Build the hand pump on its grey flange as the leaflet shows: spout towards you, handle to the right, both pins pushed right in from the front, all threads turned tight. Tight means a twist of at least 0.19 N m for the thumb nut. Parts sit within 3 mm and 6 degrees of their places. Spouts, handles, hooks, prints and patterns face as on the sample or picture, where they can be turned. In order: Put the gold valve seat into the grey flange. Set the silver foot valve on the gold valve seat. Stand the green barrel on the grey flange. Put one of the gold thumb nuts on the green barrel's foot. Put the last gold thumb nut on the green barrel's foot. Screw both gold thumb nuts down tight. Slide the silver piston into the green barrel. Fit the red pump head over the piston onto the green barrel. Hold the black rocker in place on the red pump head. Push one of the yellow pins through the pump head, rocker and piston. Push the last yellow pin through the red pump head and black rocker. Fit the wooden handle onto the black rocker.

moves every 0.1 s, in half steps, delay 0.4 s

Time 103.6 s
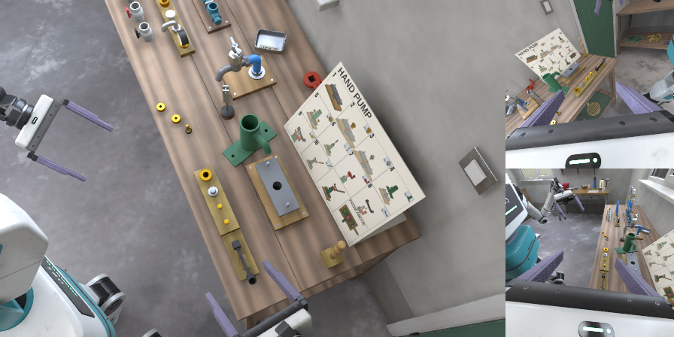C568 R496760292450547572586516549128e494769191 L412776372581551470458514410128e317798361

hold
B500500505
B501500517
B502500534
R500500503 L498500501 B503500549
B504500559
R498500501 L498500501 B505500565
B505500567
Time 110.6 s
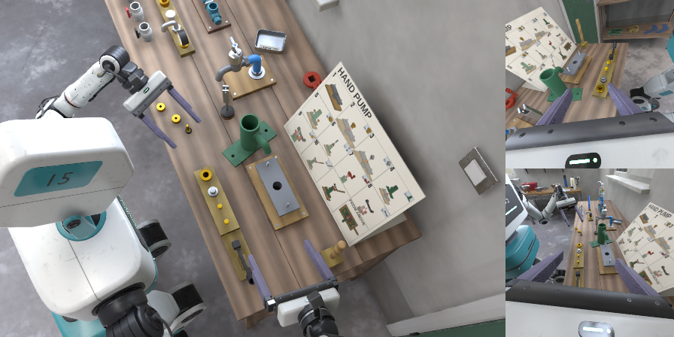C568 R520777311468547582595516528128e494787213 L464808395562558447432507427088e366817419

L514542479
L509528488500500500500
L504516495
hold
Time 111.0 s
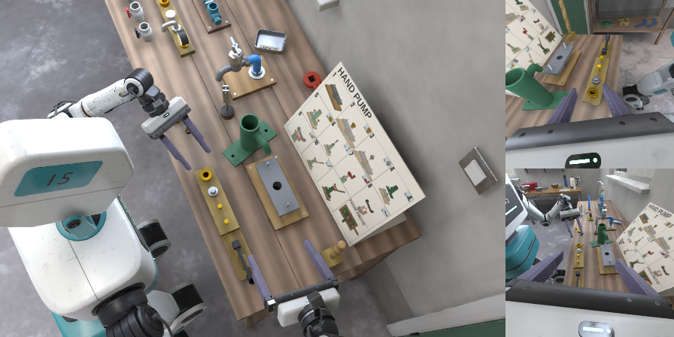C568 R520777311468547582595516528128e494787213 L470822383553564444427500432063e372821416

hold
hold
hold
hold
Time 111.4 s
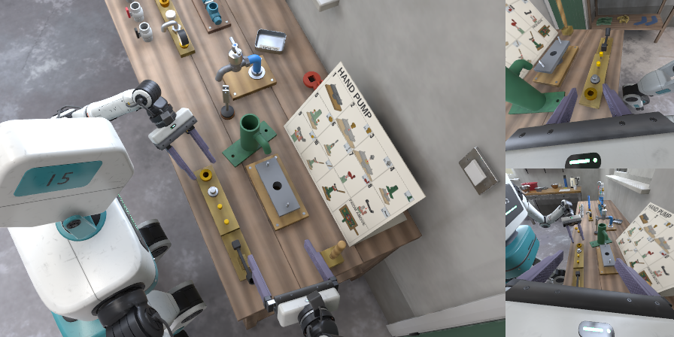C568 R520777311468547582595516528128e494787213 L472828381552564444427500432063e372822415

hold
L506510495
L510522490500502500500
L509526488
L508524491
L505514494
hold
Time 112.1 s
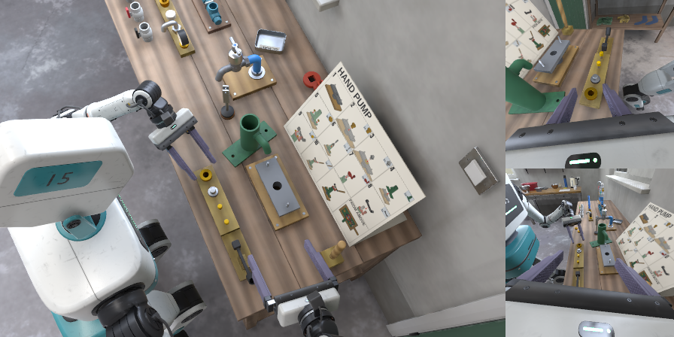C568 R520777311468547582595516528128e494787213 L473829380552564444427500432063e372823414

hold
L498500501500500500461
hold
hold
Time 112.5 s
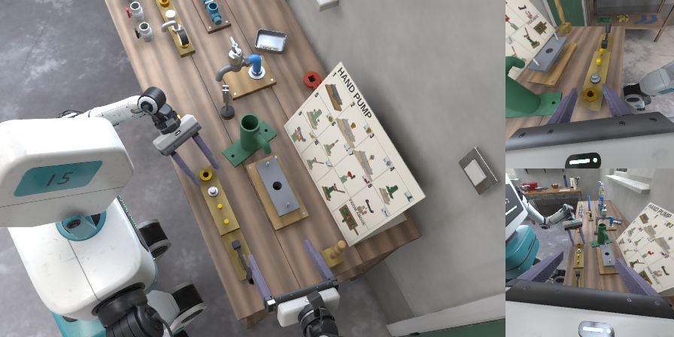C568 R520777311468547582595516528128e494787213 L474833378552564444426500432063e372824412

hold
hold
hold
hold
hold
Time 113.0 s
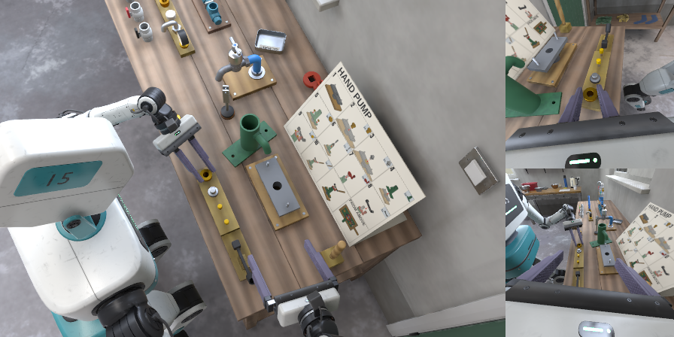C568 R520777311468547582595516528128e494787213 L474833378552564444426500432035e372824412

R490510513499502498460 L500482500
R478524527500504497460 L504464499500498500500
R463536544499506496460 L520446497499494498500
R452546556498508494500 L540438492499488498500e560500509
R447552566500508493460 L567452486500482500500e580504496
R447556566501508494460 L593470480499474498500e589506485
R447556566500508493467 L603478479499470498500e590504476
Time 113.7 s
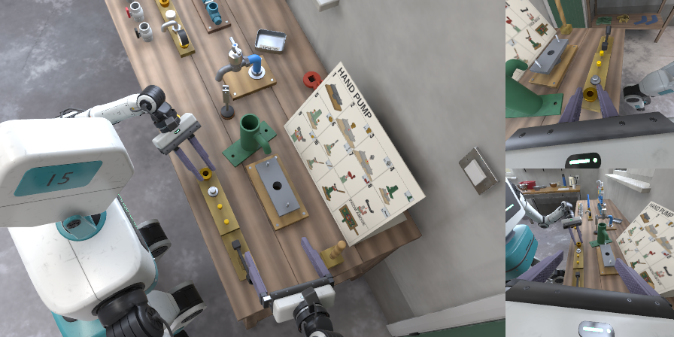C568 R517781315470548583596515526127e492789213 L475828378552565444427500431035e376823415

R445556567500508493500 L604478481500470497500e593502470
R444554568500510493500 L604478481500470497500e592496465
R444554568500510493500 L603480479499468498500e588490460
R444554565500508493500e500554550 L598480480499470498500e584486458
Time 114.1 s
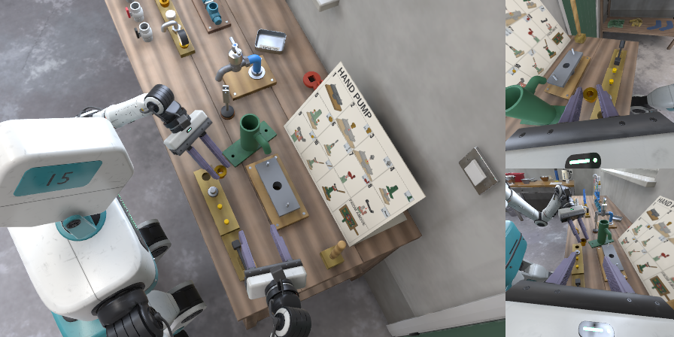C568 R505793329478550584598511520047e489795214 L491819375561564453439500421035e395824413

R444556565498508494500e493570563 L591486484500472500500e572484460
R445556567498508494500 L566504487500480500500e543492467
R448554567500508493500 L540522492500488497500
R457554558499508496500 L516528498
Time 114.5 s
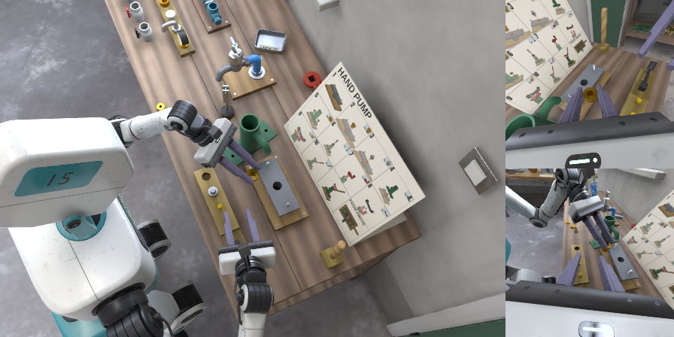C568 R493805344486551585599505513045e490803221 L514814371570564468458500409035e415822405

R472554546499506496500 L503524500
R487544533 L500514500
R495530519 L500506500
R499516508
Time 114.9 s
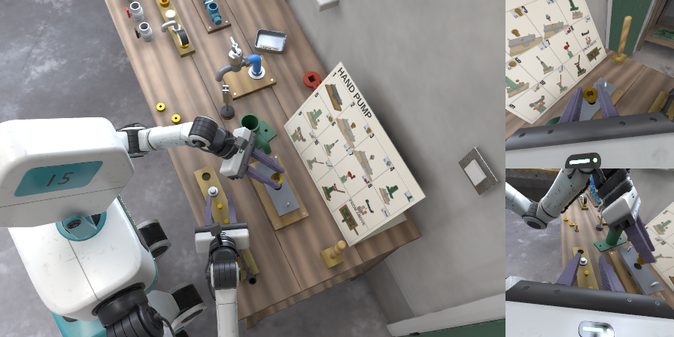C568 R481817359494552585600501507045e485819236 L526816368574564478471500404035e420821399

hold
hold
hold
hold
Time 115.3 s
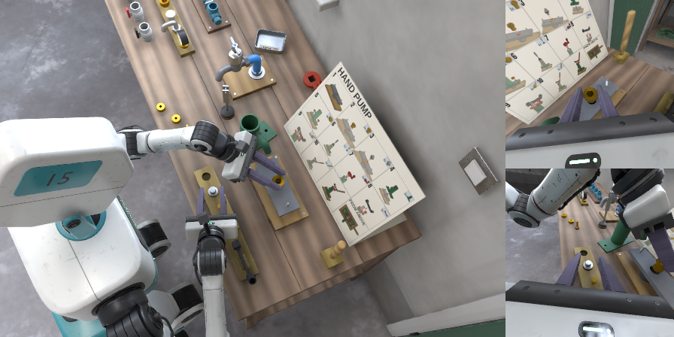C568 R478825365496552585600499505045e481823240 L526819368574564477471500404035e419822399

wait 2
R498502501 L500502500
R500506503 L500506500
R500508503 L500510500
R500508503 L500510500
R499510506498500501500 L500510500
R499510506 L498512501500500503500
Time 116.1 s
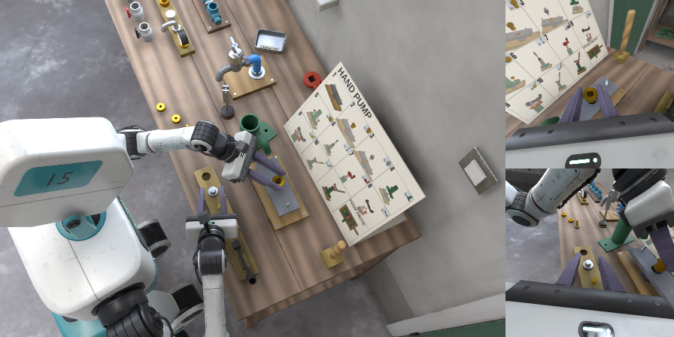C568 R478826365496553585600499505045e480823240 L526819368574564477471500404035e419822399

R501508504 L498518501
R501508504 L498522501
R502500499 L500500500500500503500
hold
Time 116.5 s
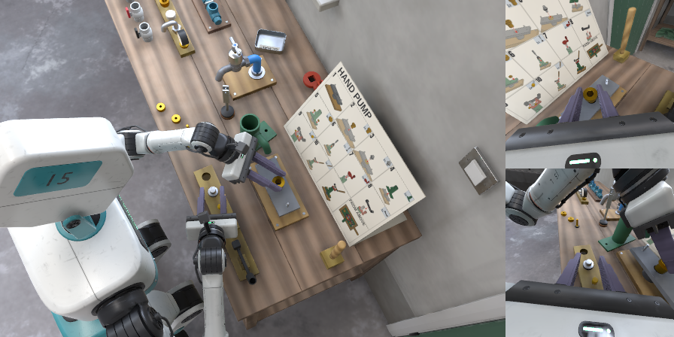C568 R478828366496553585600500505045e480824241 L526820368574563477471501404035e418823399

hold
hold
hold
hold
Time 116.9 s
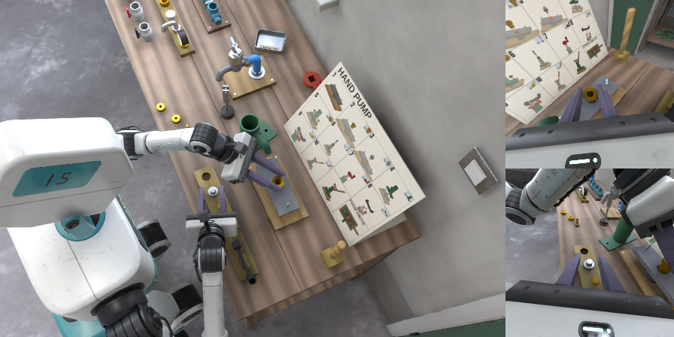C568 R478829366496553585600500505045e480824241 L526820368574563477470500404035e418822399

L497500500
R500504503 L494502499
R499508506 L494502499
R499508506 L499500498
R499508506 L502500496
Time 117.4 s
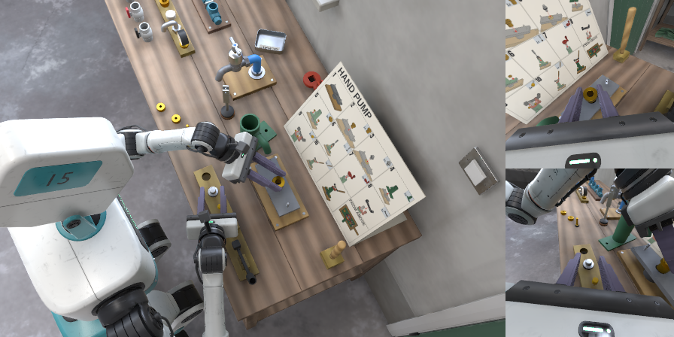C568 R478828366496553585600500505045e480824241 L526820368574564477470500404035e418822399

R499508506
R499508506503500500500 L504498499500500500500
R499508506 L504498502
R498508504500500500463 L502498503
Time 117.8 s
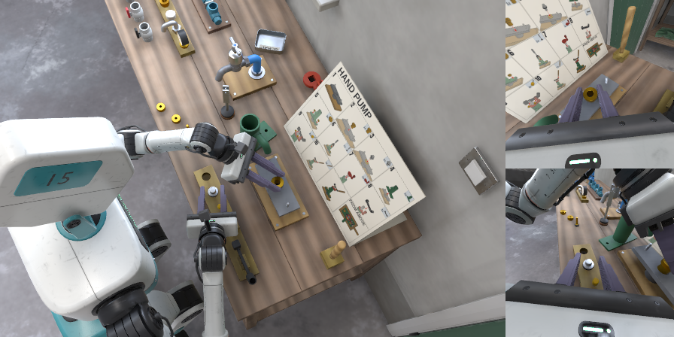C568 R478830368496553585600500505045e479824242 L526821368574564477471500404035e418823399

R500504503 L501500504
L499500506
L495500504
hold
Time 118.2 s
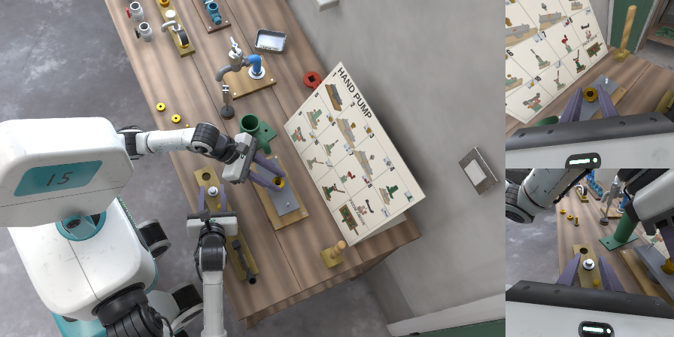C568 R478832369496552585600500505045e478825242 L526821368573564477470500404035e418822399

L498504501
L502506499
L502508499
L500508500
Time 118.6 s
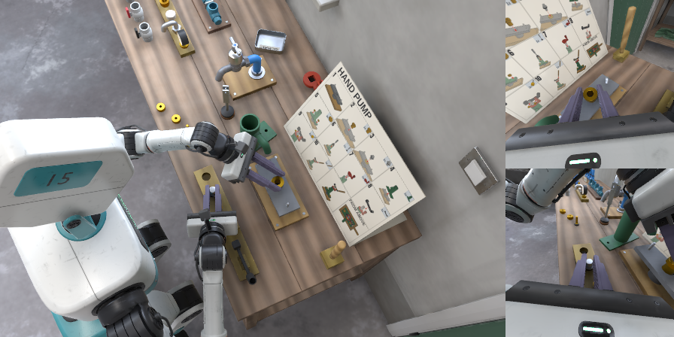C568 R478832369496552585600500505016e478825242 L526821368574563477470500404035e417823400

L500510500
L500510500
L500510500
L499510498
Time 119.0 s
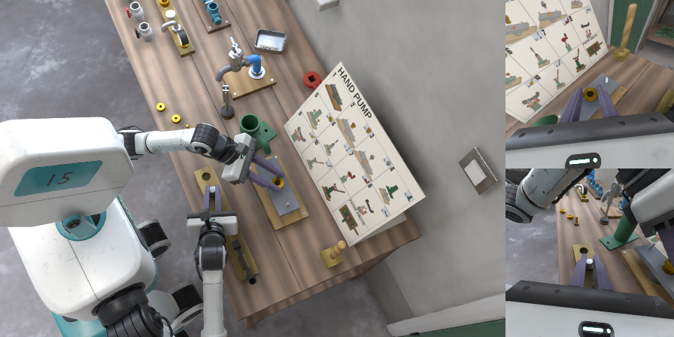C568 R478832369496553585600500505016e478825242 L526823368574564477471500404035e417823399

L499510498
L500508500500500500529
hold
hold
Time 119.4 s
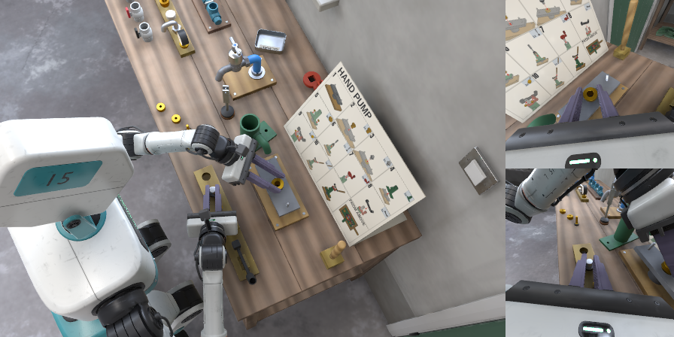C568 R478832369496553585600500505016e478825242 L526825368574564477471500404035e416824399

hold
hold
hold
hold
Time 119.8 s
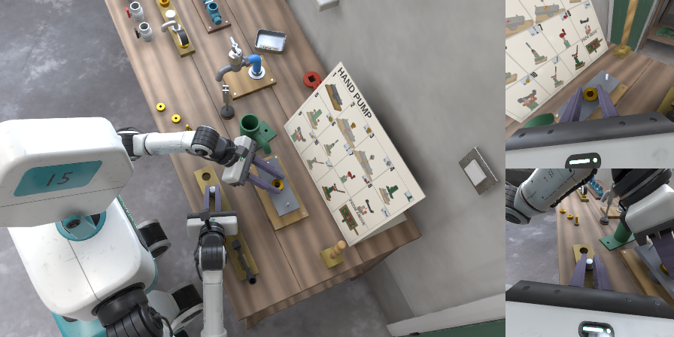C568 R478832369496553585600500505016e478825242 L526826368574564477471500404041e415824399

hold
L490484503
L478466507500496500500
L470450513498486501500
L465442517500476503521
L467446515498468504500e522486503
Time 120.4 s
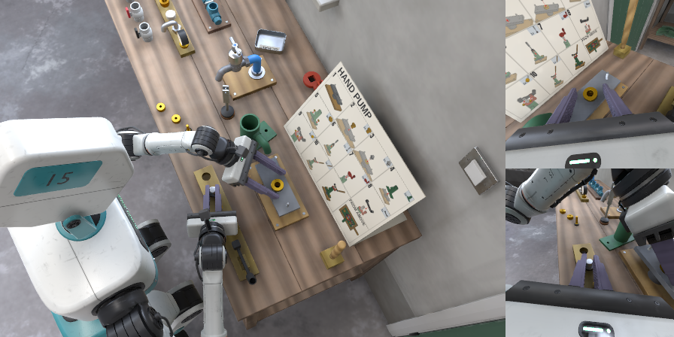C568 R478832369496553585600500505016e478825242 L526826368574564477471500404064e415824400

L472456516498464504500e529474518
L479464521498462504500e533464530
L481470525496462505500e536458530
L485472527496462505500e537458525
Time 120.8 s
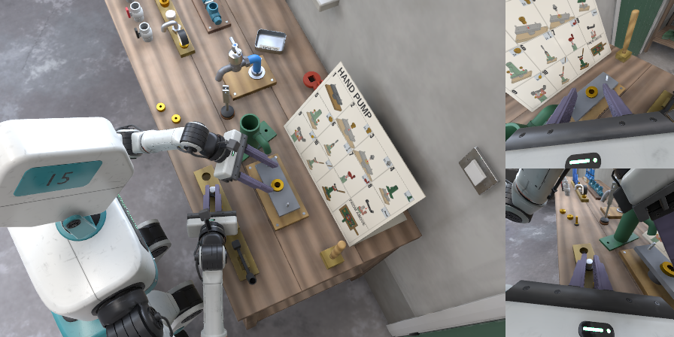C568 R478832369496553585600500505016e478825242 L519814371575564487483499401064e418822400

L485476529498464504500e537454525
L486478531498464504500e537452525
R500498500 L487480533498462504500e537452519
R500486500 L489482531498464504500e534454512
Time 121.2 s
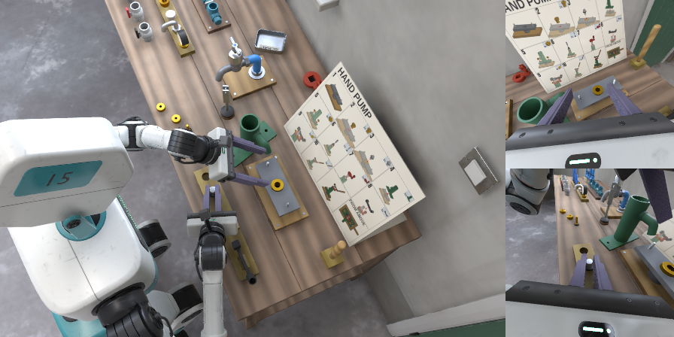C568 R478832369496553585600500505016e478825242 L514807376574567507512497401085e425814406

R500472500 L489484526496468505500e530430533
R507456500 L491484524496468505500e530384563
R520442500 L490484530498464504500e527358565
R548446501 L489486531496462505500e522368541
